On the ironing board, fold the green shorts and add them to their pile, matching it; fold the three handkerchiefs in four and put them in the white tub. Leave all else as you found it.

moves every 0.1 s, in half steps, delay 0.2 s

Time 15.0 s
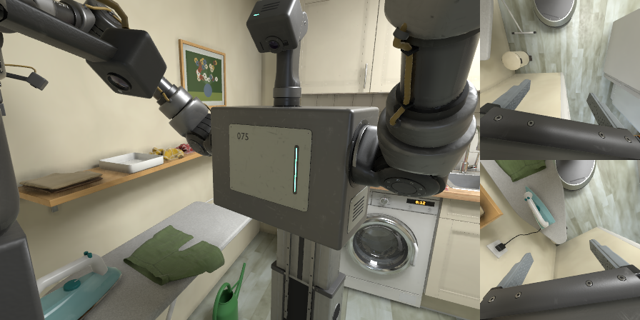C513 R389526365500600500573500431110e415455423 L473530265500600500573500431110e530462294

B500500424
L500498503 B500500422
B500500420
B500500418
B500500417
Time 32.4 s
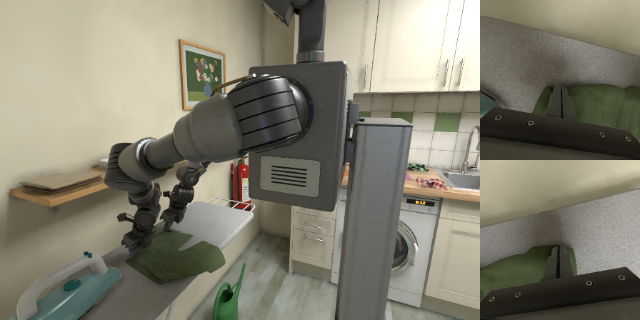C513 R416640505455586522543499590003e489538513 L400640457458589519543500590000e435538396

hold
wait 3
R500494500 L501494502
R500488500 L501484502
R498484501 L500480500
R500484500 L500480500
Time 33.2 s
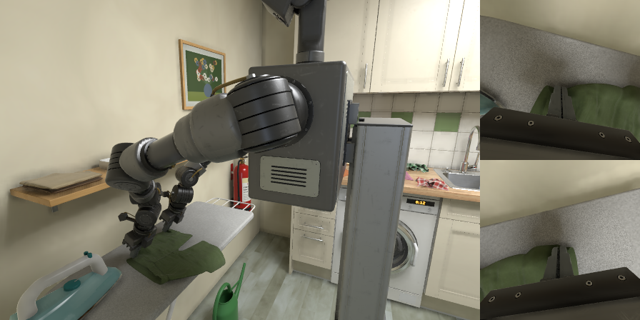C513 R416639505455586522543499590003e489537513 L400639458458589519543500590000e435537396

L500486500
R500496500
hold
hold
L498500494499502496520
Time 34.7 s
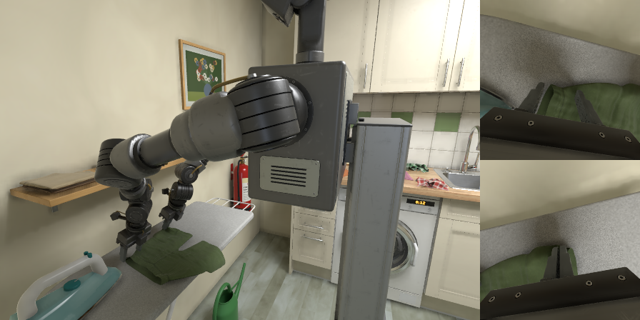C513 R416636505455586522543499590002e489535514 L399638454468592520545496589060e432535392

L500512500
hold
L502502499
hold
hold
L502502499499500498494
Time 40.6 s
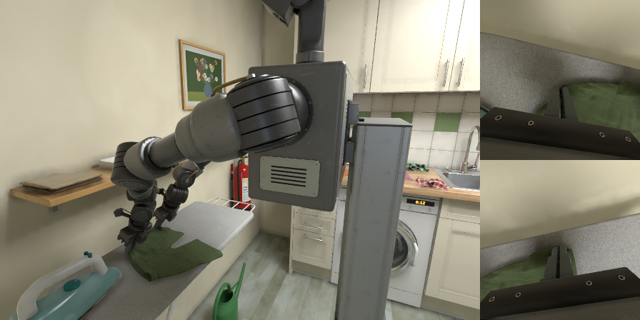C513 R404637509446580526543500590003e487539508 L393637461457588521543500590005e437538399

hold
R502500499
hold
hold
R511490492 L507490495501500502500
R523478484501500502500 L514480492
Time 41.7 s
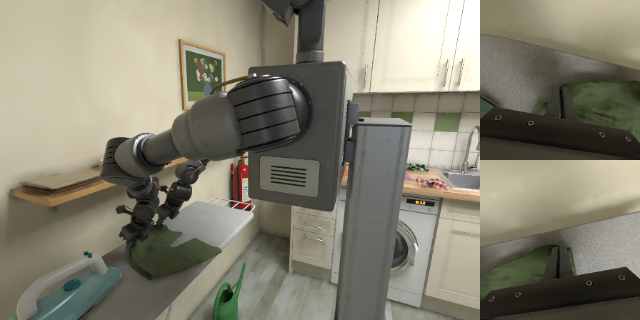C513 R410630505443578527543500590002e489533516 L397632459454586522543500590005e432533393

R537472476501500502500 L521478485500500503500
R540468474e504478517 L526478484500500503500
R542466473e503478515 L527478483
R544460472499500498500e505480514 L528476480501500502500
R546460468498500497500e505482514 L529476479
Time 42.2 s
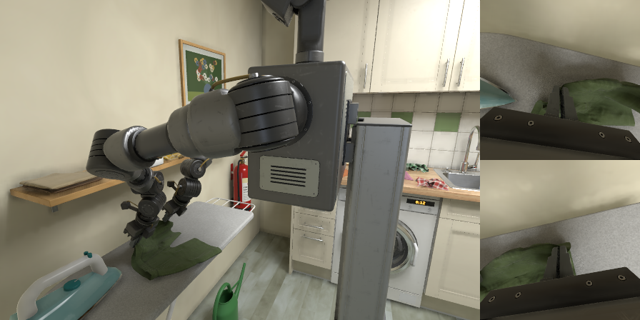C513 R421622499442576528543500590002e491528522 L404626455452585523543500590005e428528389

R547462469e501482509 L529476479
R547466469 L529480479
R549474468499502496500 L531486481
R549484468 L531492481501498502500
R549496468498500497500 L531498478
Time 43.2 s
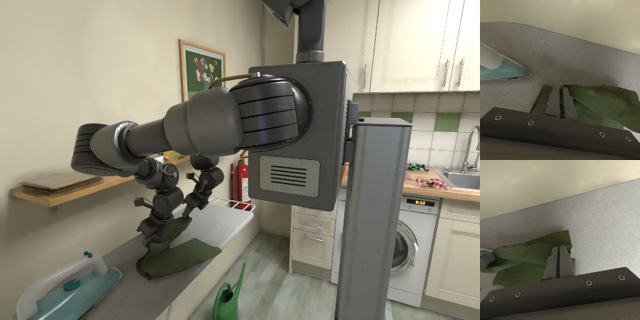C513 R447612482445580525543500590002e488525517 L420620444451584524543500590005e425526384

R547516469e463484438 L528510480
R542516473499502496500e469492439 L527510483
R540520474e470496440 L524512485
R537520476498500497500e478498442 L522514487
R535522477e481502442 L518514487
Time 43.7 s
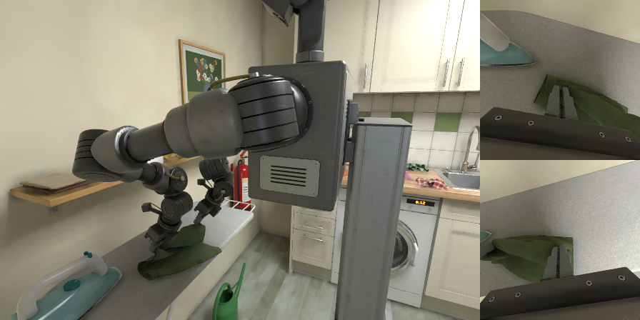C513 R460616474448582525543500590002e479522501 L428623439451584524543500590005e426530384

R532526480500500497500e487516450 L518516487
R531530481500500497500e495530465 L517516490
R529532482499502496500 L516518491
R526534484 L513520491
R522532487499500498500 L511520492
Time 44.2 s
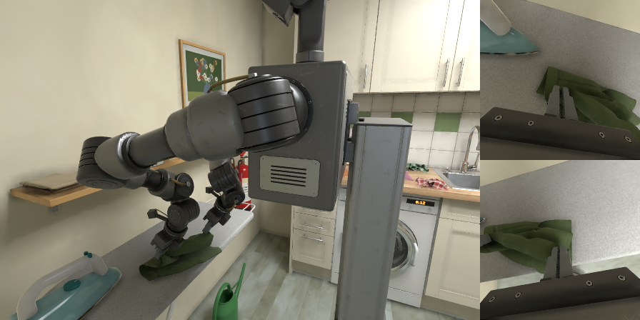C513 R469623468449583524543500590002e476527490 L433627436451584524543500590005e428534384

R516520491 L507512495
hold
hold
R500500500
R498498501 L497498500
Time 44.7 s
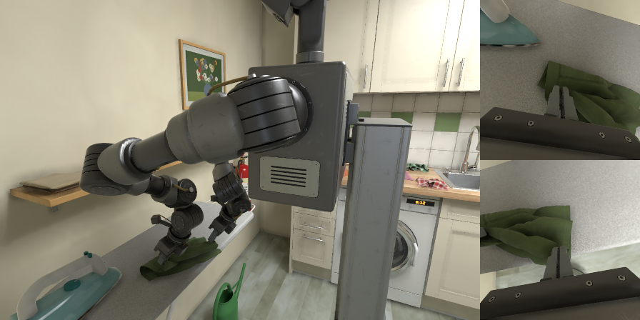C513 R472629466450584524543500590002e477532488 L435630435451584524543500590005e428536384

R487480509501500502500 L491488504501500504500
R474460516502500503500 L483476510503500508500
R469452519503500505500e486440500 L477472516504500509500e499482513
R469454519503500505500e484432492 L474474516505498511500e498482514
R468456520503500505500e488440501 L476476515505498511500
R469460519503500505500e494456516 L478478513504500509500
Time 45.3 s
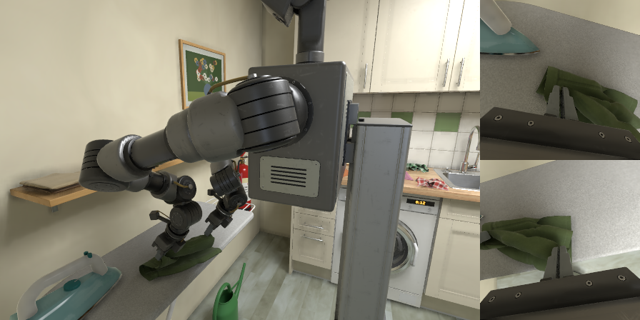C513 R467621469448582525543500590002e475521488 L431625437446580526543500590005e428533386

R468464520502500506500e501462519 L477480516504500509500
R467468523502500506500 L476482517504500509500
R468474525503500508500 L474486516505500511500
R467476523504500509500 L474488516505500511500
R467476523505500511500 L474490516505500511500
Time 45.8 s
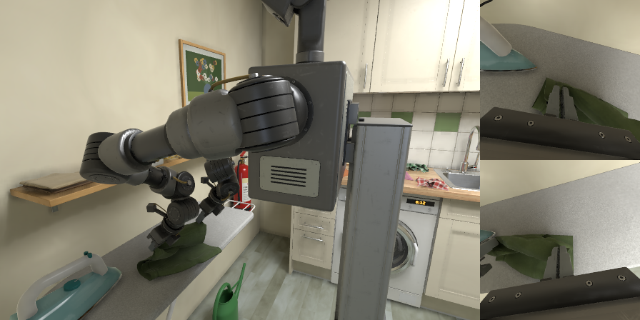C513 R458611475444578527543500590002e475511493 L424620441439574529543500590005e428530387

R467478523505500511500 L472490515505500511500
R468482525505500511500 L473490517505500511500
R468484528505500511500e506496523 L473492517505500511500
R468486530505500511500e511500526 L473496517505500511500
R470490526505500511500 L476496517504500509500
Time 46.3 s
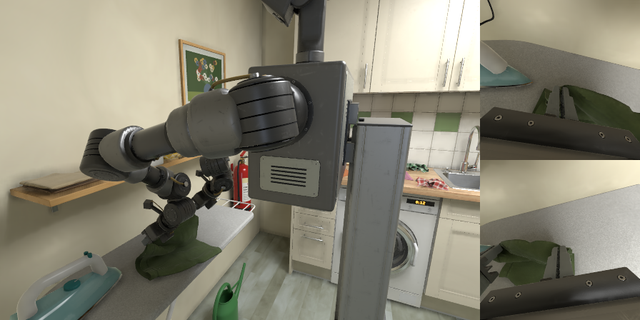C513 R449605481437571530543500590003e476508497 L417617446432566532543500590005e428528389

R483494517 L484498512503500505500
hold
R500498500
hold
hold
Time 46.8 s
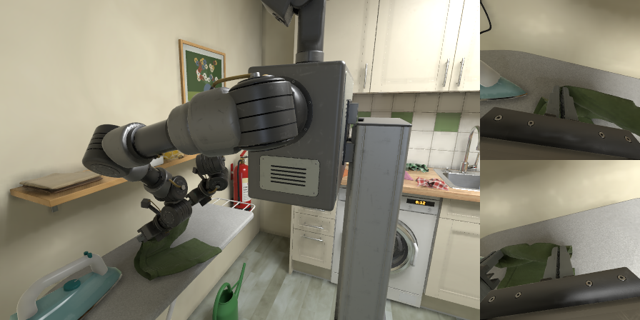C513 R444604486433567532543500590003e477508501 L413617449429562534543500590005e428527390

hold
hold
hold
hold
hold
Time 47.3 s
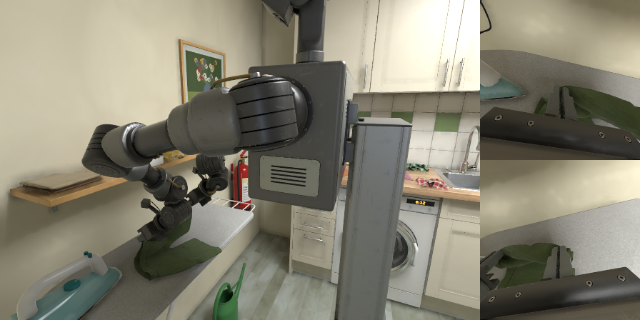C513 R444604486433567532543500590003e477508501 L413617449429562534543500590005e428527390

hold
hold
hold
hold
hold
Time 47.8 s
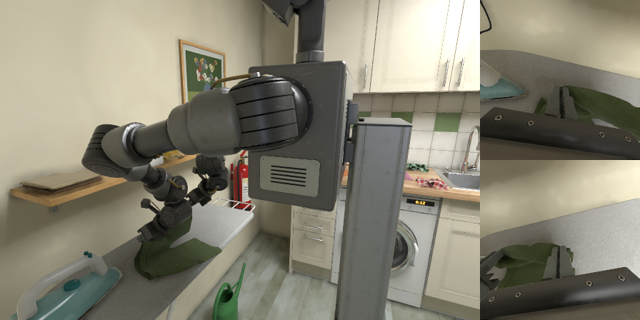C513 R444604486433567532543500590003e477508501 L413617448429562534543500590005e428527390

hold
R503500498 L500500497
R511502492500500497500 L505500494501500504500
R523504484499500496500 L511502492503500508500
R528506480498500497500 L515502490503498508500
R529508479498500497500 L516504488503498508500
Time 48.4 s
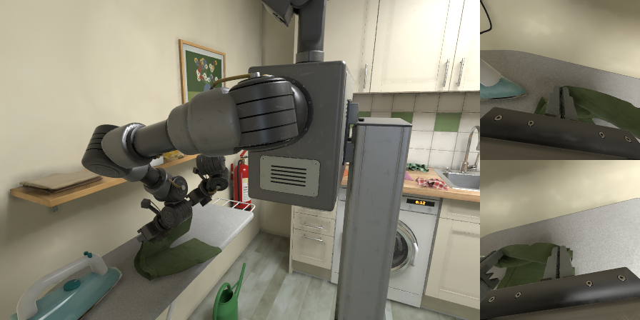C513 R446604485433568532543500590003e476509499 L413617448428560535543500590005e428529390

R528510480499502496500e488504459 L515504490503500508500
R527512483499502496500e485496447 L513506491505500507500e506522498
R524514483499500496500e486502456 L513506491505500507500
R524514483498500494500e496510471 L514506488504500509500
R524514483 L512506489503498508500
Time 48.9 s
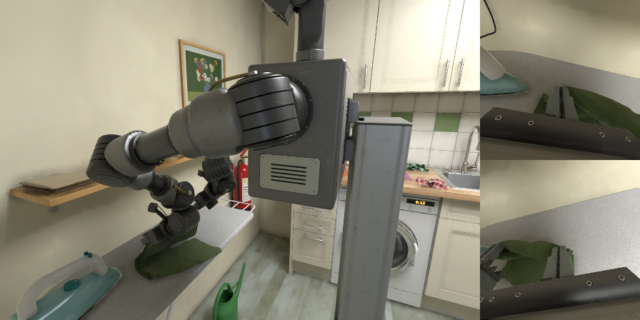C513 R453607479436570530543500590003e473511489 L418618445424554536543500590005e430535389

R526518484499500496500 L513510491503498508500
R524520483498500494500 L513510494503500508500
R524522485 L511510492503500508500
R522526487498502497500 L511512492502500506500
R521528485498500494500 L510512490503500505500
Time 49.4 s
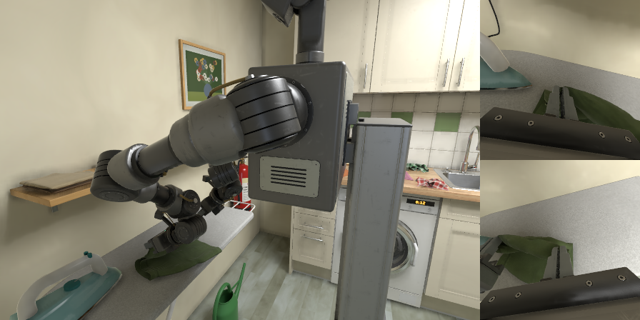C513 R459611475439574529543500590003e473516483 L421620443421547538543500590005e432543387

R521530485498500494500 L511514492505498507500
R520530486 L510514493502498506500
R514518492499500498500 L505508497501500504500
L500502497
hold
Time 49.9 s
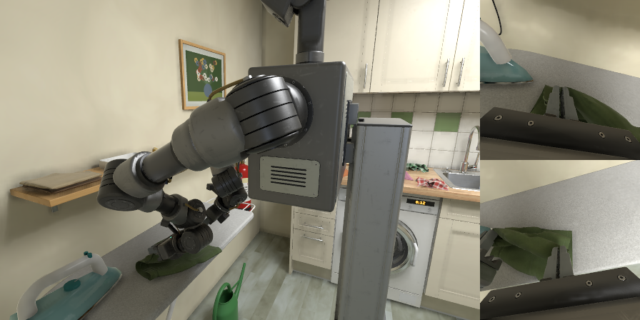C513 R465619471441576528543500590003e474524480 L424624441418543539543500590005e435547388

L497500500500498500500
hold
hold
R481478511 L496496501
R462460522502500503500 L492494503
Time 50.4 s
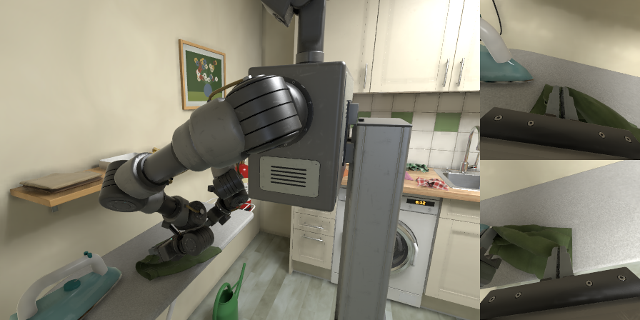C513 R465619471442576528543500590003e474524480 L425624441418542539543500590005e435547388

R454456525 L491494504
R458462524502500503500e501450533 L493496505
R462468522503500505500e501462526 L495498503
R467476519502500506500e504474527 L497498502
R473484517501500504500e505478524
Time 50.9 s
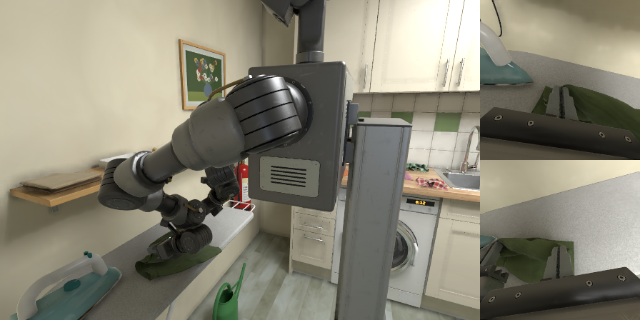C513 R455610476440574529543499590002e474512489 L423623442418542539543500590005e435546388

R477490516502500503500e503486518
R480500514502500503500e506500513
R482506513502500506500
R488514511502500506500 L502502499
R491520511e509528523 L502504499
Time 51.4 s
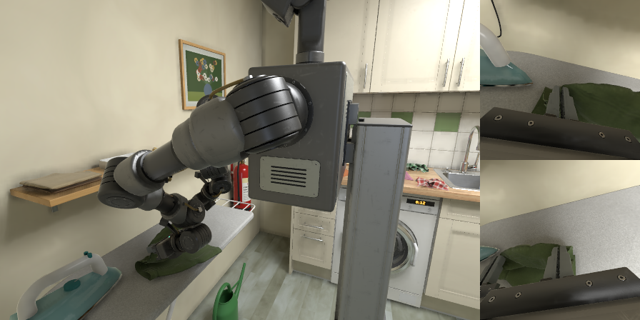C513 R449608481437571531543500590002e475510494 L422623442418542539543500590005e435545388

R494528509502500503500e516544533 L504506499e502502503
R497532510501500504500e518548532 Le505498507
R499522506e513530518 L503502500
R502510503501500502500e504516509
Re500504503
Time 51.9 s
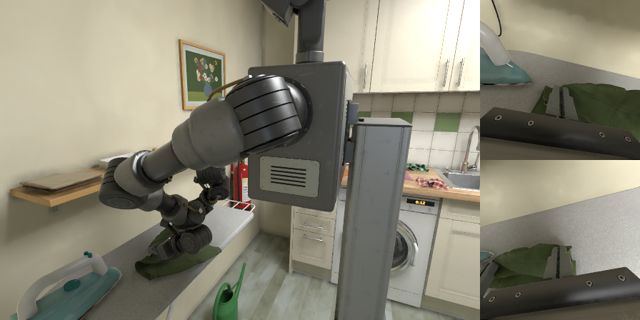C513 R447615483434568532544500590002e478519500 L423624442418542539543500590005e435546389

hold
hold
hold
hold
R511504492499500498500 L502500499
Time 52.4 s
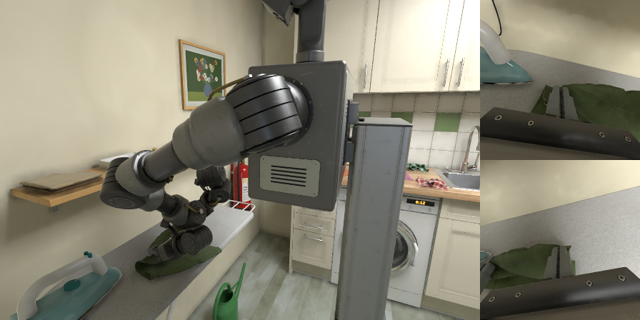C513 R447615483434568532543500590002e478520500 L423624441418542539543500590005e435546389

R522508482498500497500
R527510479498500497500 L502502496
R528510480499500496500 L503502498
R528512480499500496500 L503504498
R526512482498500497500e493514476 L503502498
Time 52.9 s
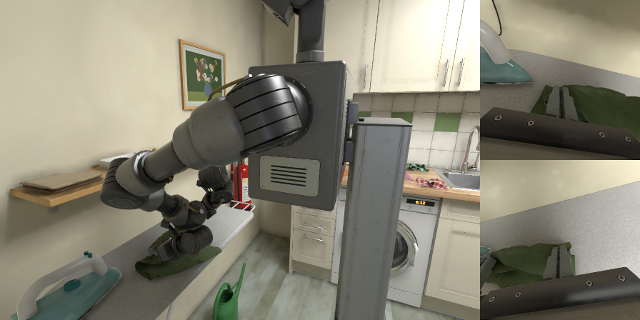C513 R451617480435570531543500590002e478524497 L424624441418542539543500590005e435546389

R528512480497500495500e490504465 L503502498
R526510482e486500456
R525510480499500496500e489504461 L502502499
R526510482499500496500e494510470 L503502498
R517506490e497508482
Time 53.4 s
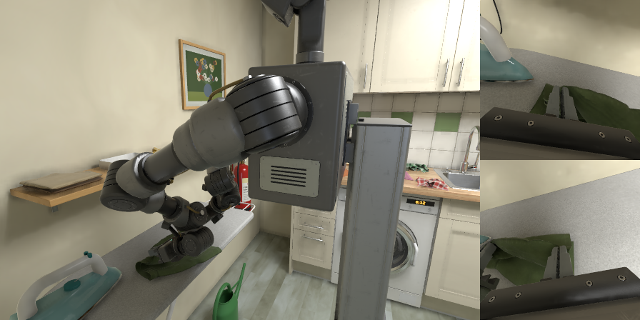C513 R458620475438573529543500590002e476526488 L424625441418542539543500590005e436547389

Re497502492
hold
hold
hold
hold
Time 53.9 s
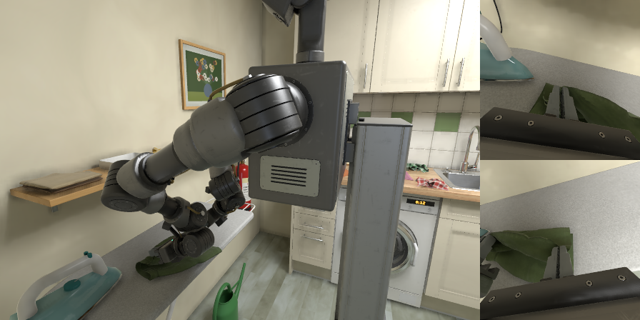C513 R461621473439574529543500590002e475527486 L425625441418542539543500590005e436548388

hold
hold
hold
R510506493498500497500 L502502499
R520512486497500492500 L505506497499500498500
R524514485497500492500 L505508497
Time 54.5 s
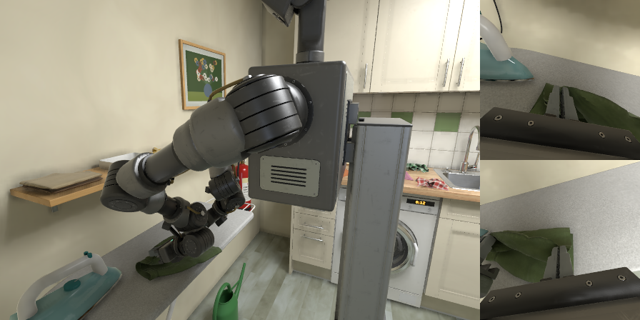C513 R461621473439574529543500590002e475527486 L425625441418542539543500590005e436548388

R524514485497500492500 L505506497
R524516485497500492500 L505506497499500498500
R522514487495500493500 L504506495
R514510492 L502504496
R506504498 L500502497500498500500
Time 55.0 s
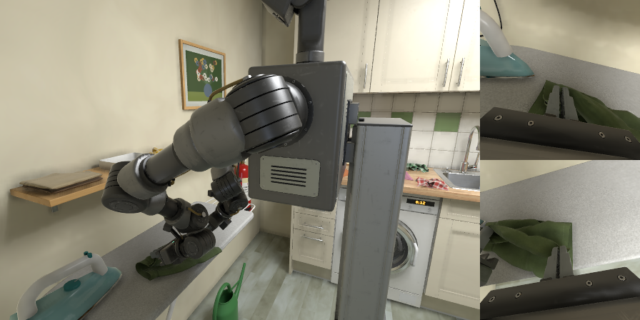C513 R467625469444579527543500590003e476530485 L426627440419544539543500590005e436548389

hold
hold
R503498500502500499509 L497500500500500500510
L497500500500500500507
R501500502
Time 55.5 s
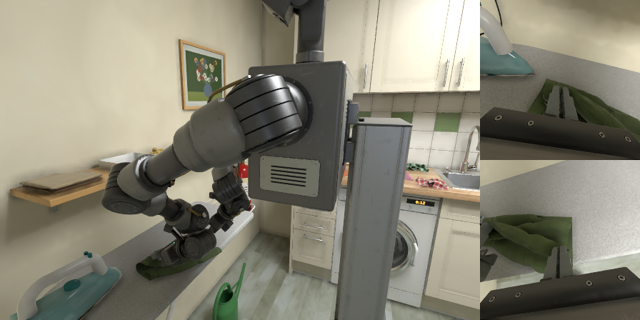C513 R468626468445580526543500590003e476531485 L427627440419544539543500590005e436549388

hold
R500500500500500500509 L500500500500500500508
hold
L500500500
hold
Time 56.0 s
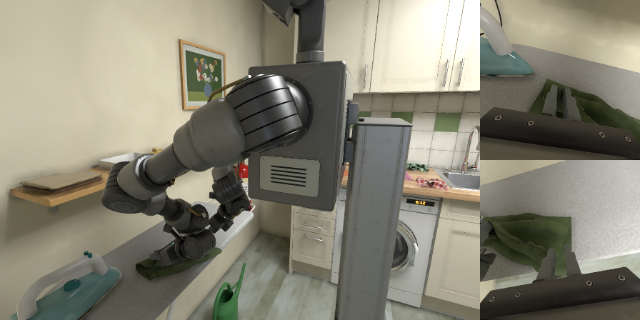C513 R468626468445580526543500590021e476531485 L426627440419544539543500590012e436548389

R500500500500500500510 L500500500500500500510
hold
R500498500500500500503 L502500499500500500503
R503494500498500497500 L503496498497498495500
R506488498496500491503 L507490495493498490504
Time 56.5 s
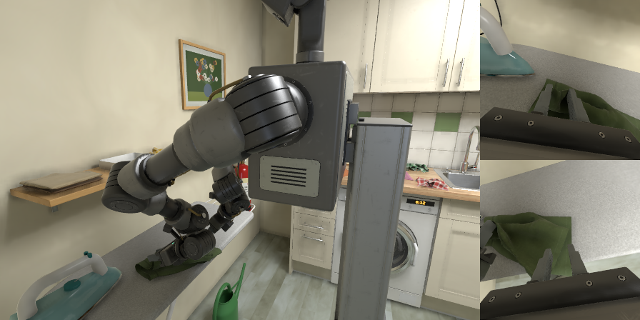C513 R468626468446580526543500590034e476531485 L426627440419544539543500590033e436548389

R510480497495500489500 L510482493494500487500
R512472496496500491504e493462510 L511476492494502487503
R513468498496500491500e490450503 L511472492494500487500
R512466499496500491500e490442503 L510470490495500486500
R508466504495500489500e496444522 L507470493494500485500e504542426
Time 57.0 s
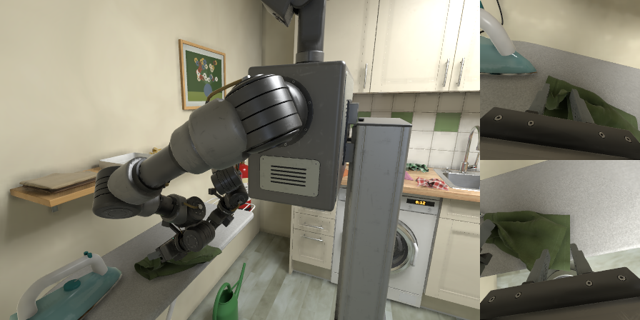C513 R471621468452584523543500590041e475522489 L428623438424553536543501590040e433551377

R504468509495500489504e504452541 L505470497492500481505e522566416
R502472516496500491500e509460547 L502472496492500481500e544584417
R500474517495500493500e512464545 L503470498494502485500e569592434
R503476518495502493503 L503472498494502487500e593602451
R503474518497500492500 L501472494495500489500e618604473
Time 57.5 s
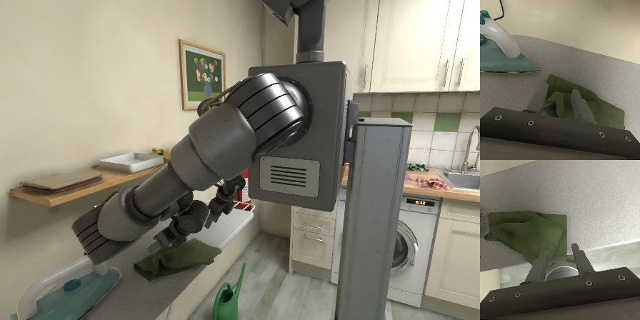C513 R472613470459589520543500590045e476509498 L430615437433567532543500590045e442569357

R501474519497500492500 L499470496495500489500e632594503
R501474522495500493500 L498470494494500487505e640578528
R498468528494500492500 L499464491492498486500e653562564
R497464534496500491500 L499462488491498484500e640538587
R499474523498500494503 L501478492492500489500e583514562
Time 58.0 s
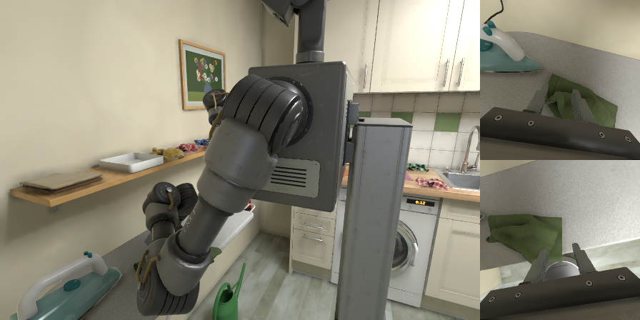C513 R472605475465592516543500590048e481500511 L429608435443577528544500590045e479593361

L503492498497500495500
hold
R495500496500500500500
hold
hold
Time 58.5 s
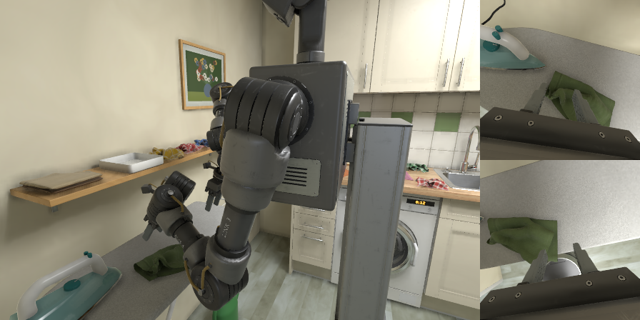C513 R472601479469594515543500590051e484496515 L429604433448582525543500590050e490595369

hold
hold
hold
hold
hold
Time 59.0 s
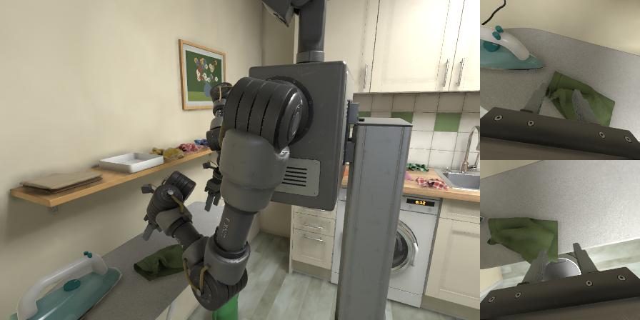C513 R472601479469594515543500590051e484496515 L429604433448582525543500590050e490595369

R502498516497498502500e523516540 L481514508502500503500
R502496530492498503500e545526574 L464530515502500506500
R502498538492498503500e559520581 L457536516502500506500
R501498536492496503500 L460536516503500505500
R502496530491496504500 L464534511503500505500
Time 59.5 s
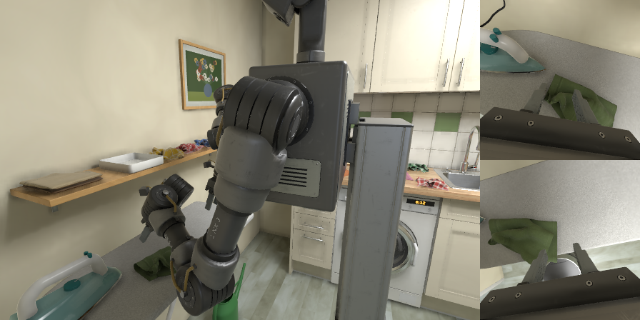C513 R472600483467594512542503591051e492500527 L424608435446580525543501590050e473591360

R504496527492498506500 L471532504503500505500
R504498517495498503500 L483522500e411432477
R502498506 Le445452502
Le463464514
Le464466518
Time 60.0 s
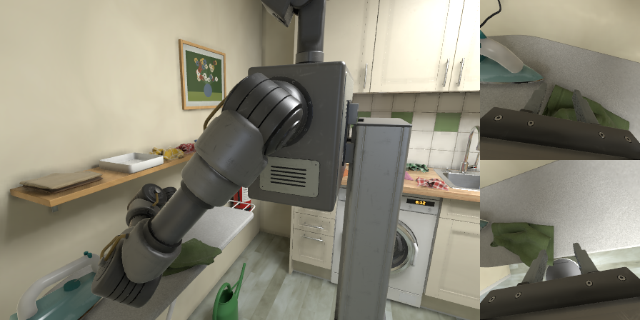C513 R472600490465593505539510591051e503502539 L417615437442577527543500590050e446573352

Le462460519
Le461454520
Le459448522
L500500500500500500500e462446522
L500500500e463442524
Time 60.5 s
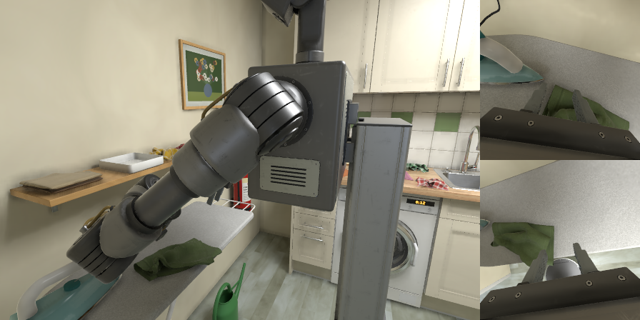C513 R472600490464593505539510591051e503502539 L417615437442577527543500590050e436562357

Le465438527
Le468436530
L500500500499500498497e471434535
R502500506498500501500 L498506501500500500500e480452524
R503500518495498503500 L492516503502500503500
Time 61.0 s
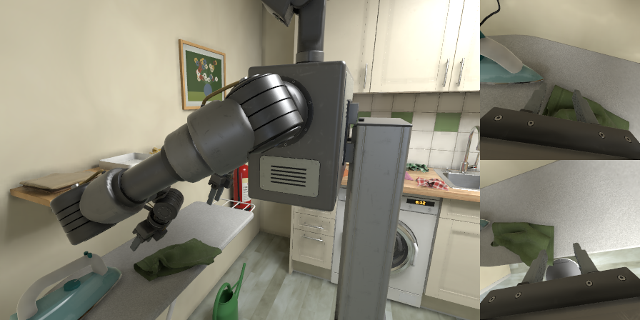C513 R472600490465593505539510591051e503502539 L417615437442577528543500590050e426545364

R503500525492496503500 L494522502499500498500
R504500527492496503500 L497520500494500485500
R505500524492498503500 L501518502493502476500
R503500522491498504500 L500518500490502473500
R503500522491496504500 L500518497490502473500
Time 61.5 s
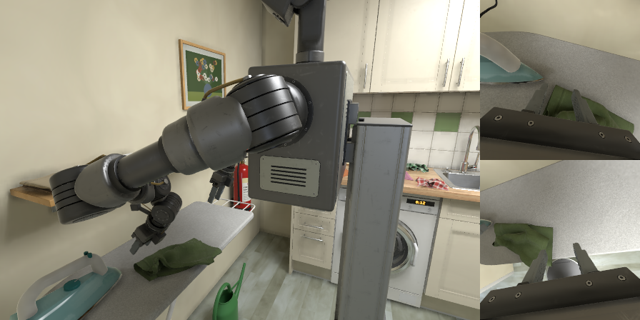C513 R473600495462593500537515592051e516504548 L416619437447581526543499590047e425542364

R503500522493496505500 L502518499490502473500
R505502521493498505500 L504518499489502474500
R504502519491498504500 L506516498489502474500e498486518
R504502519491496504500 L507514495492500474500e497482520
R503502518492496503500 L505510497492500474500e498488518
